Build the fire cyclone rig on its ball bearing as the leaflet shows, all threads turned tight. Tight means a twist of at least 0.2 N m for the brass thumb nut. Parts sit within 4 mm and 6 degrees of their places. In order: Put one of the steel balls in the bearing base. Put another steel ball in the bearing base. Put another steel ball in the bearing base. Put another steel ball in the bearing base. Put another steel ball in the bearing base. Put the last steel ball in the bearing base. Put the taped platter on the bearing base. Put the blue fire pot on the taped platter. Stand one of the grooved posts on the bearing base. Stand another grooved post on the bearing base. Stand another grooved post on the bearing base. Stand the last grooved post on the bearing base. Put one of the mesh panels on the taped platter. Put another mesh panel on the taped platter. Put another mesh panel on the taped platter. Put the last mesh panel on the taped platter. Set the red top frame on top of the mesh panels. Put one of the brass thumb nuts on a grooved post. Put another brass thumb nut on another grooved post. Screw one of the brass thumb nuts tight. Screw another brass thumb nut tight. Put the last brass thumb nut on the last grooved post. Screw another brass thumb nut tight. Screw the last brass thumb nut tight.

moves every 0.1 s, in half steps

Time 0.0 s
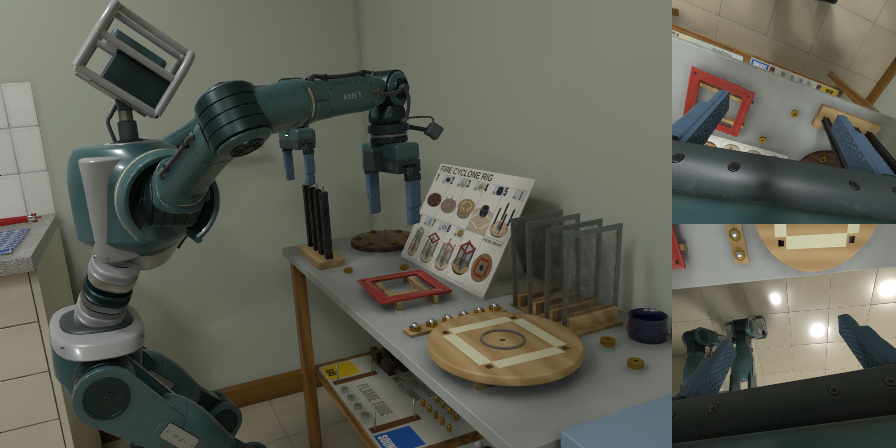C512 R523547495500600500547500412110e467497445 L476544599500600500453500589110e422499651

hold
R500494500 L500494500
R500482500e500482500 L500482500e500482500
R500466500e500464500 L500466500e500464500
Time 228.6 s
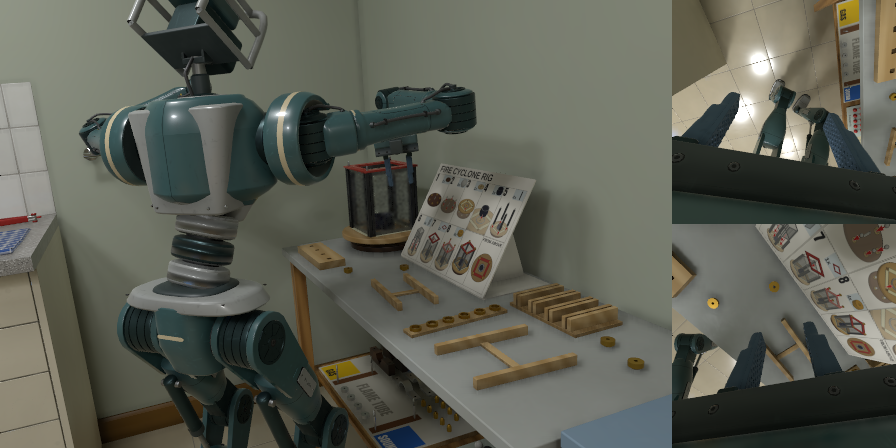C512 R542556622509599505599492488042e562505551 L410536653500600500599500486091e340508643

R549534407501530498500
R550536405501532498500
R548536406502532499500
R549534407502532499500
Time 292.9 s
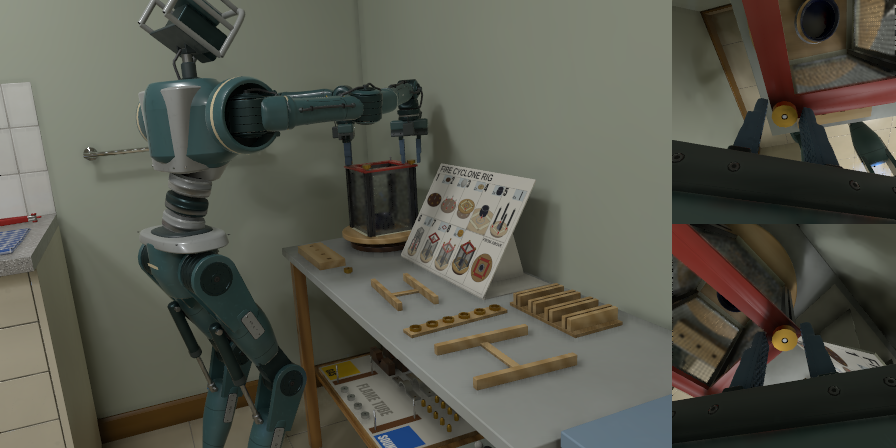C512 R556551691500600499600500490035e521501625 L509550712500600500502500400035e435497729

R500500500500384500500e502492499 L500500500500386500500
R500500500499384498500 L500500500500386500500
R500500500499386498500 L500500500500384500500
R500500500500386500500 L500500500500386500500
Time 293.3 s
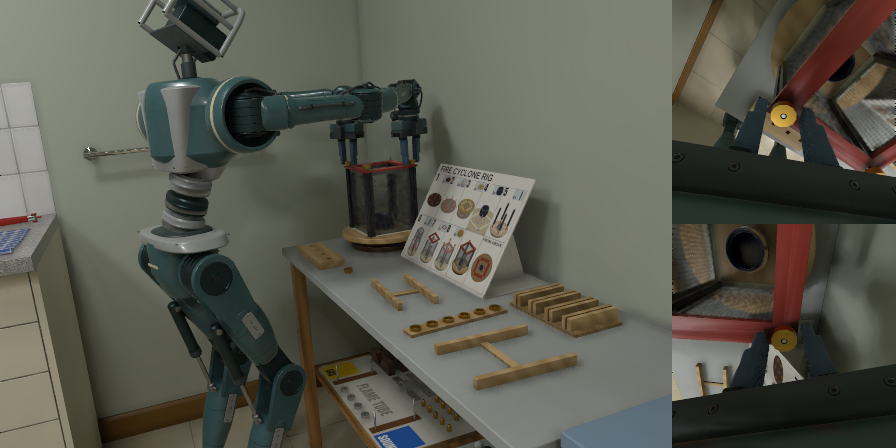C512 R556551691501600499572500570035e521501625 L509550711500600500578500437035e435497728

R500500500500386500500 L500500500500386500500
R500500500500384500500e502496499 L500500500500384500500
R500500500500386500500 L500500500500386500500
R500498500500386500500 L500500500500386500500
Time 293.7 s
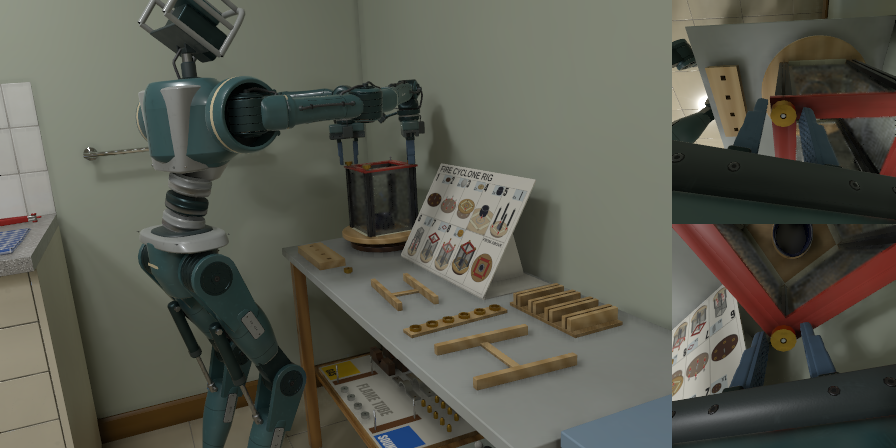C512 R556551691500600499494501600035e521500625 L509550711500600500598500518035e435497728

R500500500500386500500 L500500500500386500500
R500500500500392500500e502496499 L500500500500392500500
R500500500500432500500 L500500500500432500500
hold
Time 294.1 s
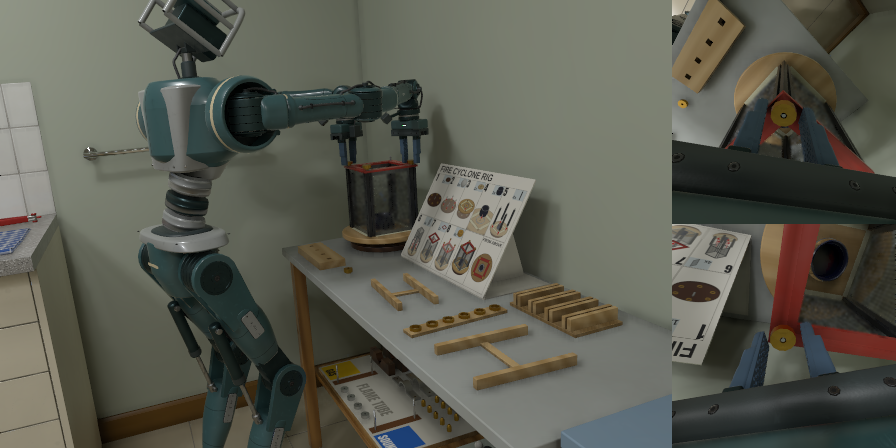C512 R556550691500600499430501571035e521500625 L509550711500600500562500578035e435496729

hold
R500500500500500500500 L500500500500500500500
hold
R500500500
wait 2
R500502500500500500465 L499500502500500500465
hold
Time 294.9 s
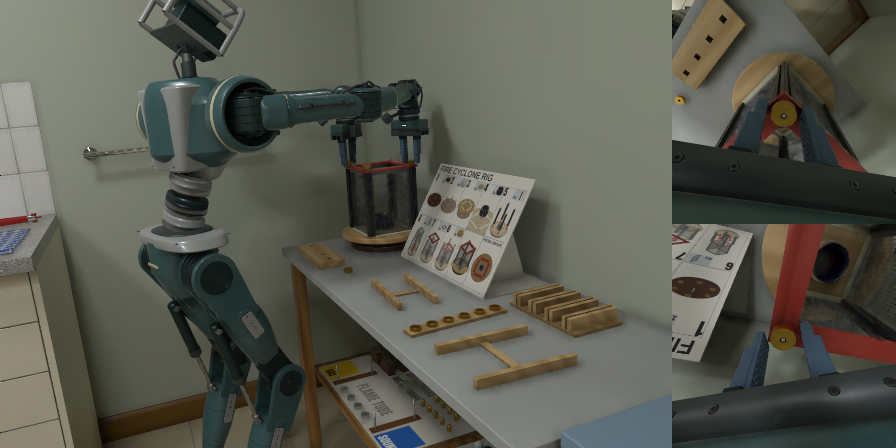C512 R556551691500600499429501570032e521500625 L509550712500600500561500579032e435496729

hold
hold
R500500500500508500500 L500500500500508500500
R500500500500548500500 L500500500500548500500
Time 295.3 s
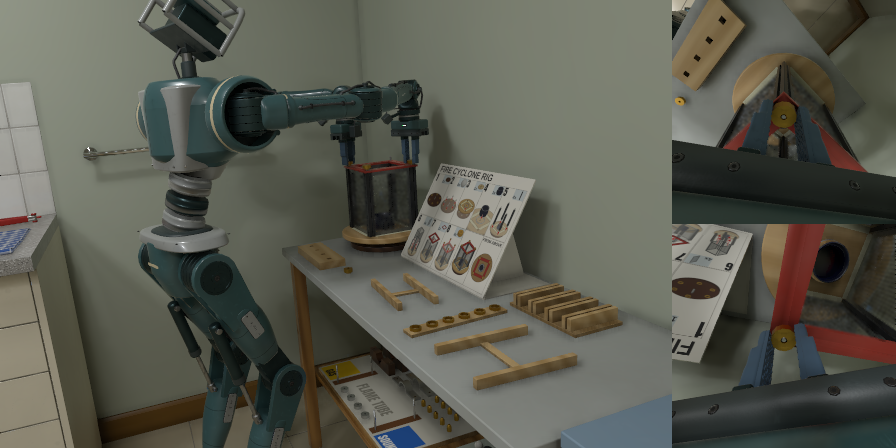C512 R556551691500600499430501572023e521500625 L509550712500600500563500578025e435496729

R500500500499592498500 L500500500500590500500
R500500500499612498500e502498499 L500500500500612500500
R500500500500614500500 L500500500500614500500
R502500499500616500500 L500500500500616500500
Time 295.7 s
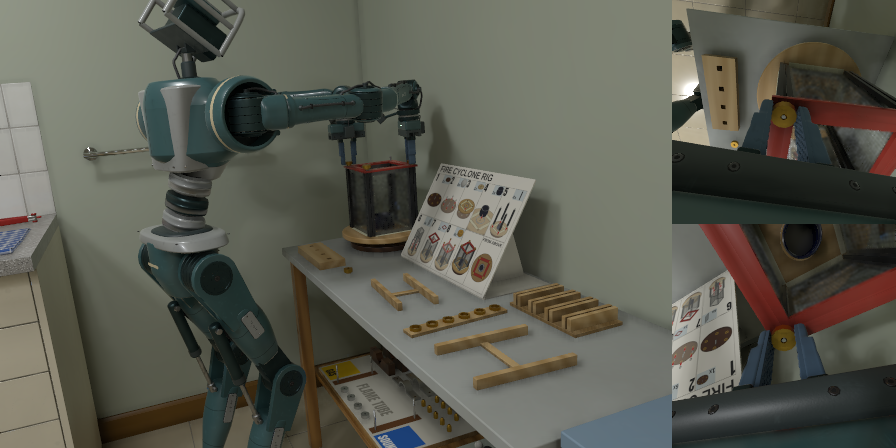C512 R556551691501600499499501600023e521500625 L509550712500600500599500513025e435497729

R500500500500614500500 L500500500500614500500
R500500500500616500500e502498499 L500500500500616500500
R499500498500614500500 L500500500500614500500
R500500500500614500500 L500500500500614500500
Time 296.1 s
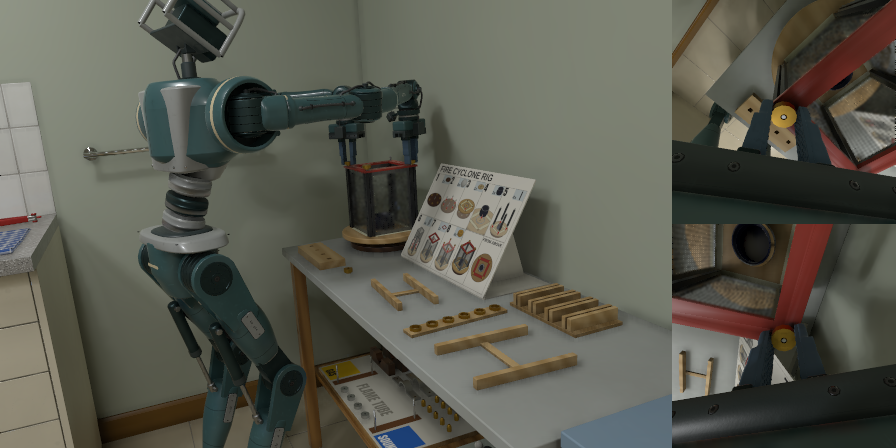C512 R556551691501600499575500566023e521501625 L509550712500600500574500433025e435497729

R500500500500614500500 L500500500500614500500
R500500500501616502500 L498500501500616500500
R500500500501616502500e500496500 L498500501500616500500
R498500501500616500500 L500500500500616500500
